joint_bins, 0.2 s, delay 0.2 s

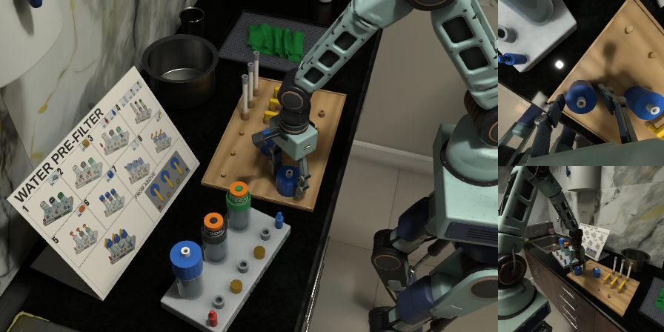R joints -14 29 -13 124 13 28 -57, 425 13 43, 0 -1 -100, 74 -68 1, 76. Torso joints 404. Base. Camera 370 883 1082, 11 -65 -75, -98 -17 0

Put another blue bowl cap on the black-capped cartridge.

128 128 128 128 128 128 128 67 128 128 128 128
